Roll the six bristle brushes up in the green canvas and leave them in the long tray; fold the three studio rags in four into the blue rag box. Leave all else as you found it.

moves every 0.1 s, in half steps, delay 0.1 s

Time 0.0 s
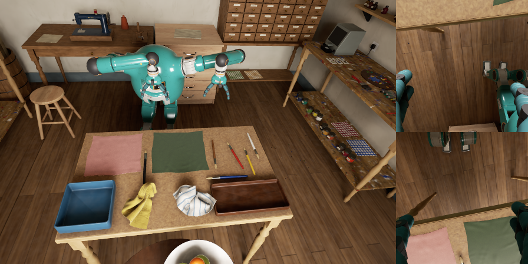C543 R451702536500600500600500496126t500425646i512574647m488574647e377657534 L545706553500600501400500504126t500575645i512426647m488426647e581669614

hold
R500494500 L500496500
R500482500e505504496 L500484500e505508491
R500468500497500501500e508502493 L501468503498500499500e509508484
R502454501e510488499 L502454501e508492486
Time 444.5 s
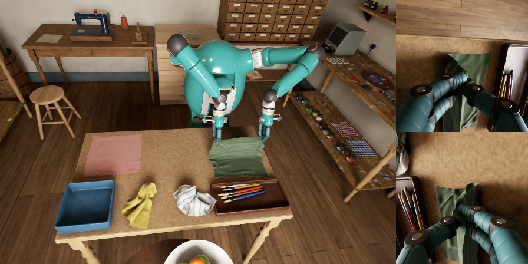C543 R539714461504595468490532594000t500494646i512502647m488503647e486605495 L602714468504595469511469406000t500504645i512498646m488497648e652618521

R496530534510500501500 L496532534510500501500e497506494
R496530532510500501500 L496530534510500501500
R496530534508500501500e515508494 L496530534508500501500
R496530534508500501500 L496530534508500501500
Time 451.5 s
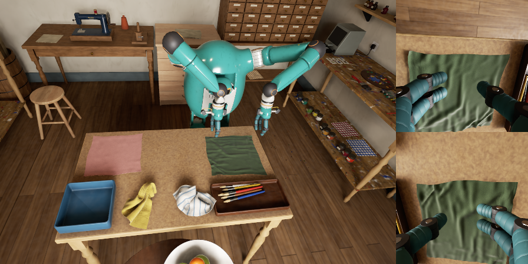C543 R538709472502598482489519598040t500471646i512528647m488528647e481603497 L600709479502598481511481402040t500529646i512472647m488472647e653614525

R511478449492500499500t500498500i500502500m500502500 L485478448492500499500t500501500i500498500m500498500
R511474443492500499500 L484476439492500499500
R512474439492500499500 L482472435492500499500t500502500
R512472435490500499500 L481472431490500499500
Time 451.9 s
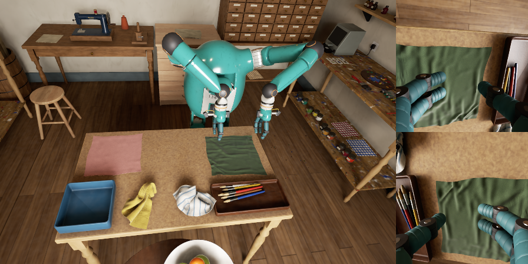C543 R541703459503597476489524596044t500469646i512530647m488530647e480605496 L596703465503597476511476404043t500530646i512470647m488470647e648613520

R513470431488500498500t500499500i500501500m500501500 L481470427490500499500i500499500m500499500
R513468429488500498500 L481470427490500499500
R513468431490500499500t500499500i500501500m500501500e515506496 L479468427488500498500t500501500i500499500m500499500
R513470431490500499500m500501500e517506494 L481470427488500498500i500499500m500499500
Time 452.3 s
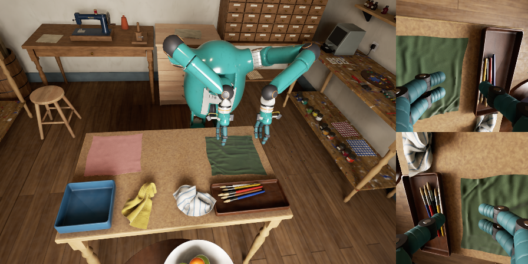C543 R543697443504595468490532594045t500468646i512530647m488530647e482606494 L591697449504595468511468406045t500532646i512470647m488470647e640614515

R513470433490500499500t500499500i500501500m500502500 L481470429490500499500t500501500i500499500m500498500e463500477
R512474437490500499500i500501500 L482474433492498499500t500501500i500499500
R512470441490500499500t500498500i500502500 L484468435490500499500t500501500i500498500
R511478447492500499500 L487480446492500499500t500501500
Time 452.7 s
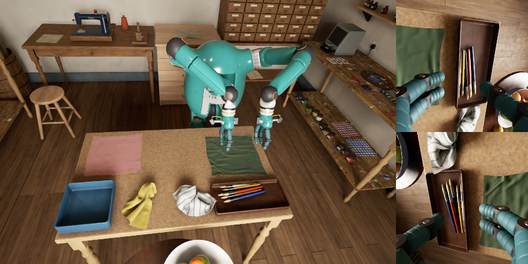C543 R545691431504593463490538592047t500468646i512531647m488532647e485608493 L587690436504593463511463408047t500532646i512469647m488468647e634614511

R510480453492500499500m500501500 L488482452492500499500t500502500m500499500
R507482463494500499500 L489484460492500499500
R506486471496500499500 L492488469t500501500
R504492484 L496492483
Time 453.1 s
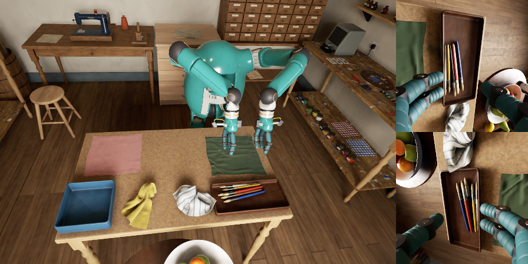C543 R547687421504591459490541590049t500466646i512532647m488532647e488611491 L585687426505591458510458410050t500534646i512468647m488468647e628616507

R501498496498500500500 L499498494
R500500500
hold
R500504500 L500502500
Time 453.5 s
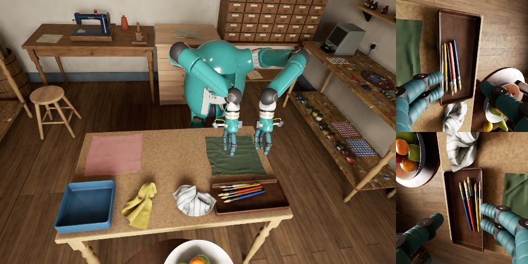C543 R547686420504591458490542590049t500466646i512532647m488533647e489612491 L584686424505591458510458410050t500534646i512467647m488467647e627617506

R500520498502500500500e494516487 L500518498e509516491
R500542498504500501500e484536468 L500542498504500501500e523540475
R500562498506500501500e476552454 L502562498e537564464
R501558496e471558456 L502558496502500500500e543572467
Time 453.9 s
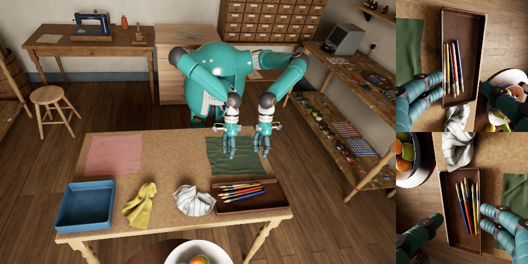C543 R547696420504592461490539591049t500466646i512532647m488533647e486620485 L584696424505592461510461409050t500534646i512467647m488467647e631626501

R500540498e472552466 L500540498e538564475
R499540504e474556468 L499540504e531568478
R499532504e479552475 L499532504e526558483
R500526500498500500500e480550479 L500526500e522556485
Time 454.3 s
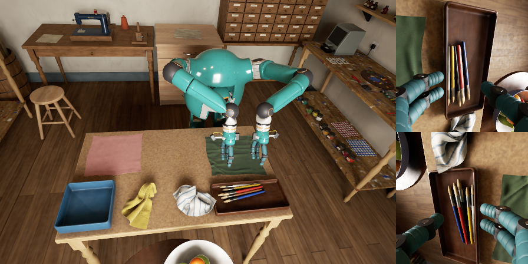C543 R547705420504592461490540591049t500466646i512532647m488533647e482629479 L584705424505592460510460409050t500534646i512467647m488467647e637637497

R500536502e479564475 L502536500498500500500e522570483
R500530500498500500500e482558480 L500530500e518562486
R500524500e484552484 L500524500e514556488
R500526502498500500500e486558482 L500526502e512562487
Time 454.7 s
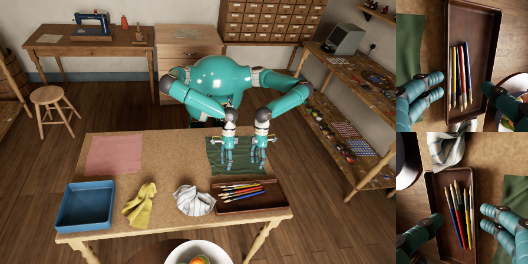C543 R547711420505591459490541591049t500466646i512532647m488533647e477641474 L584711424504591459510459409050t500534646i512467647m488467647e641650494

R500522500e486562482 L502524500498498500500e514564488
R500518500498500500500e486562484 L502518500e511564489
R500504500e490550487 L500504500498500500500e505548493
Re495526493 L500496500e503522494
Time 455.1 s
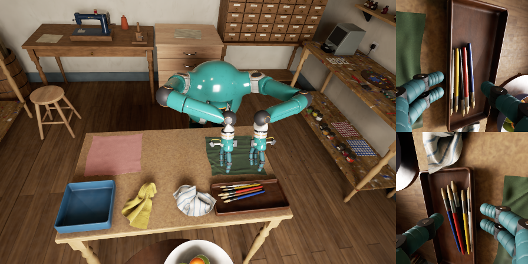C543 R547716420505591458491542590049t500466646i512532647m488533647e473657470 L585716424505591458511458410050t500534646i512467647m488467647e644666491

Le502504500
R500506500500500502500
hold
R500502500
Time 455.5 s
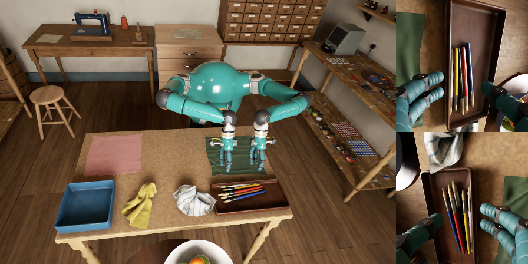C543 R547715420505591458491543590049t500466646i512532647m488533647e473657470 L584715424505590458511457410050t500534646i512467647m488467647e644667491

B502495500
B506488500
B510480500
B511478500
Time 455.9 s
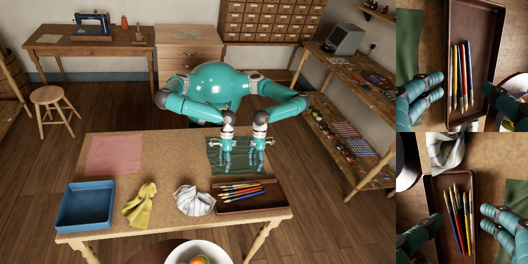C543 R543715418504590458490543590049t500466646i512532647m488533647e469657467 L581715422504590458511457410050t500534646i512467647m488467647e640667488

B510481500
L502500502 B506489500
B506494500
B514491500
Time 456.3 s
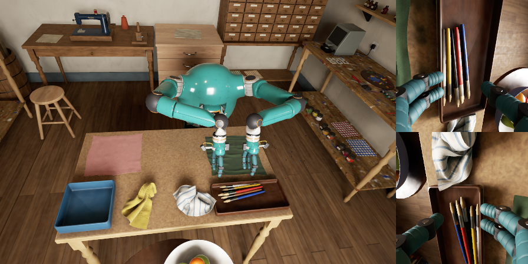C543 R537715414505591458491542590049t500466646i512532647m488533647e464657464 L574715418505591458510458410050t500534646i512467647m488467647e635667484

B526485500
B532481500
B528483500
B515490500
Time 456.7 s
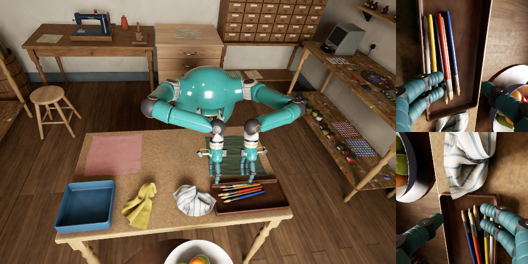C543 R532715402504591458491542590049t500466646i512532647m488533647e460657454 L569715406505591458510458410050t500534646i512467647m488467647e630667474

hold
hold
hold
hold
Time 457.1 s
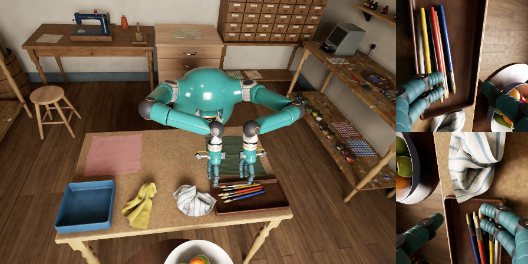C543 R531714401504590458490543590049t500466646i512532647m488533647e458657450 L569715405505590458511457410050t500534646i512467647m488467647e628667470

hold
hold
hold
hold
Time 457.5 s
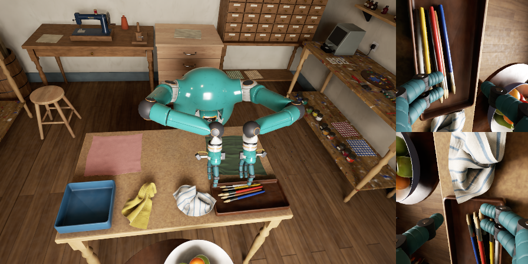C543 R531715400504591458490543590049t500466646i512532647m488533647e458657450 L569715404505591458511458410050t500534646i512467647m488467647e628667470

hold
Lt500501500i500498500m500498500
Lt500509502i500490502m500490502
Lt500523504i500477503m500477503
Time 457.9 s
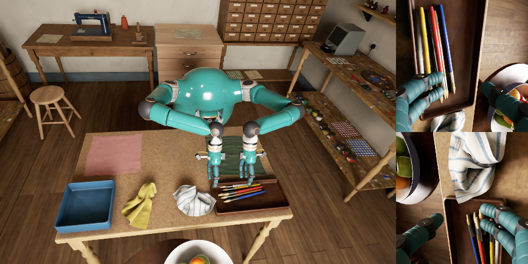C543 R531715400504591458490542590049t500466646i512532647m488533647e458657450 L569715404505591458511458410051t500534646i512467647m488467647e628667470

Lt500534501i500466501m500466501
Lt500531498i500468498m500468498
Lt500519497
Lt500511497
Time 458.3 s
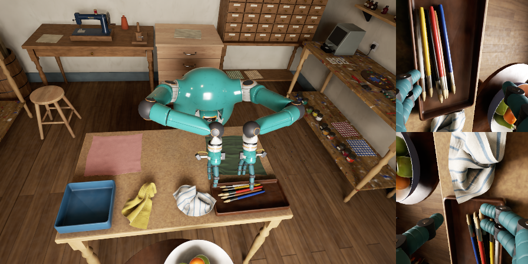C543 R531715400504591458490542590049t500466646i512532647m488533647e458657450 L569715404505591458511458410119t500568647i512432649m488432648e628667470

Lt500506498
hold
Rt500497500i500503500m500503500 L502500500502500500500t500495500i500504500m500504500
R502502500502500500500 L504504501506498501500
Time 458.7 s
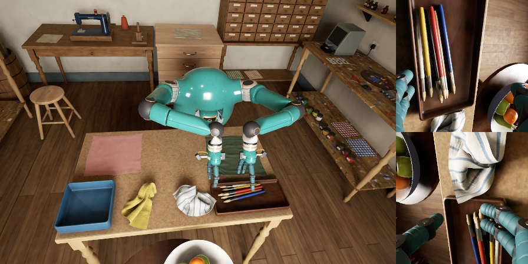C543 R531715400504591458490542590049t500466646i512532647m488533647e458657450 L569715404505591458511458410126t500576645i512427647m488427647e628667470

R504506499504500501500t500495500i500505500m500505500 L508508499508498503500t500488500i500510499m500510499
R506508499506500501500 L510510499512498504500t500498501i500501500m500501500
R508508499506500501500t500495500i500505500m500505500 L514510500514496504500t500501499i500499499m500500499
R508508499506500501500i500504500 L514512500516496502500t500495500i500505500m500505500
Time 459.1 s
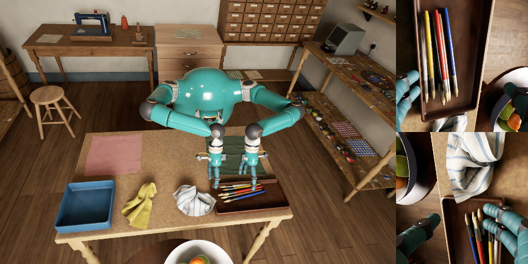C543 R532716400504592461490539591058t500462646i512537647m488537647e459658449 L570717404504593465513465407117t500567646i512434647m488434647e628667470

R506510499506498501500t500495500i500506500m500505500 L514514498516496502500t500490500i500511500m500511500
R506510499506498501500i500504500m500504500 L514514498516496502500t500489500i500511500m500512500
R508510499506500501500t500495500i500505500m500506500 L514514500516496504500t500492500i500511500m500511500
R508510499506500501500i500504500 L514514500514496504500t500494500i500511500m500511500
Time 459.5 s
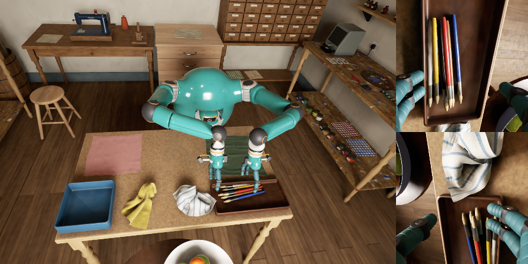C543 R534718400504594465489535593068t500457646i512542647m488542647e461659449 L574719404503597476516476404098t500558646i512443647m488444647e627669469

R508510499506500501500t500494500i500505500m500505500 L512514500512496502500t500496499i500511499m500511499
R506508499506500501500i500504500 L510514499512498502500t500495499i500511496m500511495
R506508499504500501500i500504500m500504500 L508514501510498501500t500493499i500512491m500512490
R506508499504500501500 L506512501508498501500t500492499i500507494m500506493
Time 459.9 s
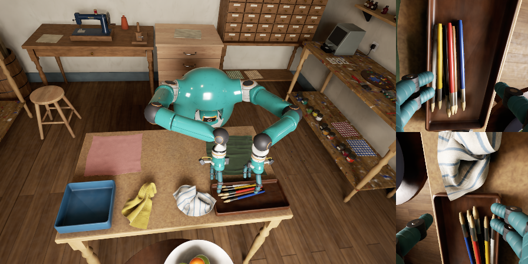C543 R535720400503595469489531594079t500451646i512547647m488547647e464661448 L576723405502599486519486403078t500552645i512457645m488457644e626671468

R506506499t500498500i500503500m500503500 L504512499506498501500t500491496i500505493m500505493
R506506499502500500500 L504514499504498501500t500491492i500503494m500503495
R506508499502500500500t500497500i500502500m500502500 L504514501504498501500t500491490i500504494m500504494
R506508501502500500500 L502514500506498501500t500495493i500503495
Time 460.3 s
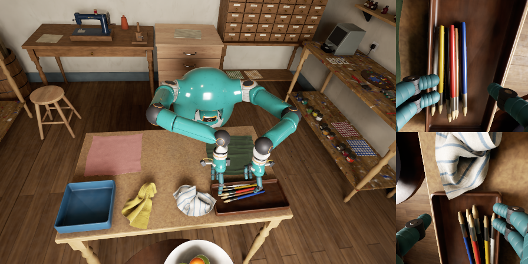C543 R537722399503596471489529595084t500449646i512550647m488550647e466662447 L577726405501599490521490403057t500539638i512465635m488466634e625673467

R506508499502500500500t500498500i500502500m500502500 L502514500t500497495i500503496m500503496
R504506499502500500500 L502514500504500501500t500498497
R506506499502500500500t500498500i500502500m500502500 L504514499504500501500t500497496i500503498m500503498
R506506499502500500500 L502514498504498501500t500497496m500502500
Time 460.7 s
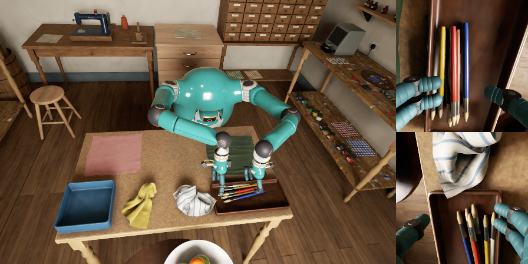C543 R538723399503596473489528596087t500448646i512551647m488551647e468663447 L578728405501600493521493403050t500536633i512468631m488469631e625674467

R506508499502500500500t500498500i500503500m500503500 L502512500504498501500t500496497i500504500m500503500
R504506499502500500500 L502512500504500501500t500496499i500503500m500503500
R504506499502500500500t500498500 L504512501504500501500t500496500i500504500m500504500
R506506499 L502512500
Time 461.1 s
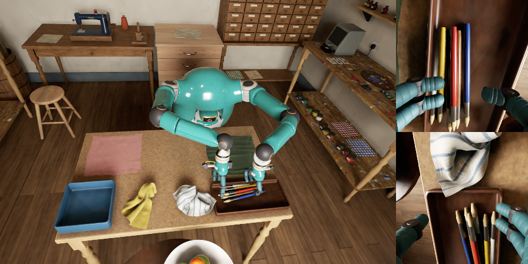C543 R539725399503597474489526596091t500446646i512554647m488554647e469664447 L578731405501600496522496403043t500531630i512472631m488471631e624676466

R506504501502500500500t500497500i500502500m500502500 L502510500502498500500t500498500i500501500m500501500
R504504501 L502510500504498501500t500496499i500502499m500501499
R504504499i500503500m500503500 L500510500t500495500i500504500m500504500
R504504499 L500508500502500500500
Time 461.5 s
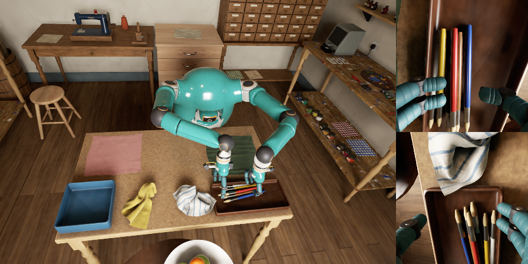C543 R540726399502597475489525596095t500443646i512555647m488555647e471665446 L579733405500600499523499403037t500528629i512474630m488474630e623677466

R502504500502500500500t500498499i500502499m500502499 L502506500t500497500i500504500m500504500
R502504500 L502506500502500500500t500497500i500503500m500503500
Lt500501500i500501500m500501500
Rt500499500i500501500m500501500 L500502500t500499499i500502499m500502499
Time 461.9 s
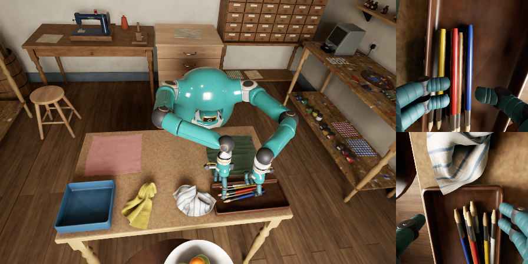C543 R540727399502597476489524596099t500441645i512557646m488557646e472665446 L579735405500600500523500403028t500524630i512478630m488478630e623678466

Lt500501500i500500501m500500501
Lt500498499i500502500m500502500
Lt500499500i500500501m500500501
R498500500 L498502500t500498500m500501500
R496500499 L494506501
R492500499 L488510502i500501500
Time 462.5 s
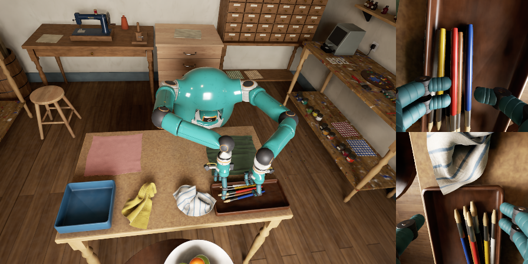C543 R540727399502597476489524596101t500441645i512558646m488558646e471665446 L578735405500600500523500403026t500522629i512479631m488479631e623678465

R490500499 L483514504
R488500498 L483516504m500501500
R490500499 L484516502500498500500t500499500
R492500499 L486514502i500501500
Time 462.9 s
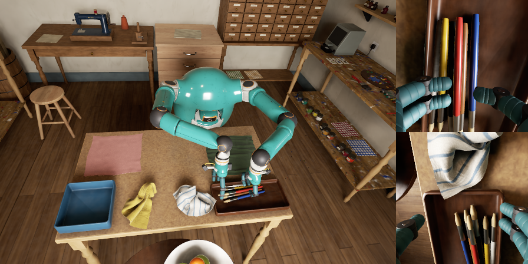C543 R538727399502597476489524596101t500441645i512558646m488558646e470665446 L575738406500600500523500403025t500522629i512480631m488480631e622679465

R492500499 L488514502
L494514501t500499500
L496512499
L498510500
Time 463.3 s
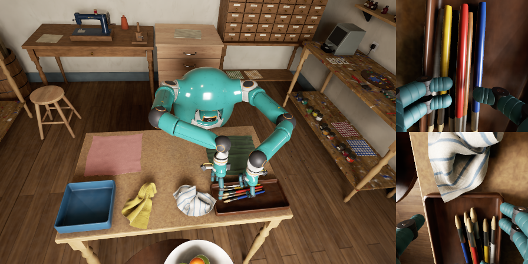C543 R537727399502597476489524596101t500441645i512558646m488558646e468665446 L573741406500600500524500403024t500521629i512481631m488480631e621681464

L500510500
L500510500
L500508500
L500506500
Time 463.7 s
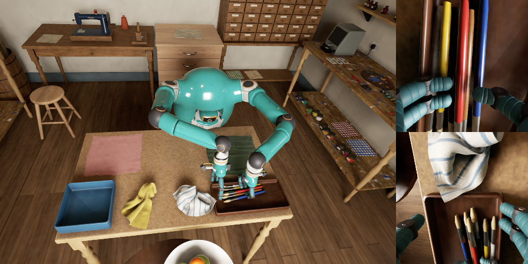C543 R537727399502597476489524596101t500441645i512558646m488558646e468665446 L573743406500600500524500403023t500521629i512481631m488480631e620682464

L500506500
L500506500i500499500
hold
hold
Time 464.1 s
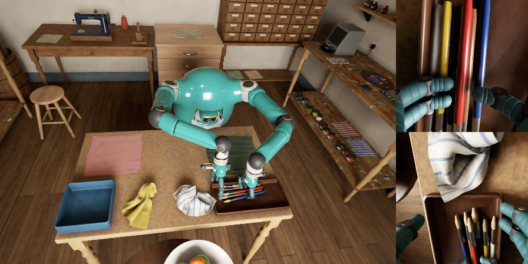C543 R537727399502597476489524596101t500441645i512558646m488558646e468665446 L573744406500600500524500403023t500521629i512482630m488480631e620682464

Li500498501
Li500497501
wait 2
L499502504t500495500i500503501m500505500
Li500504501
Li500504501m500505500
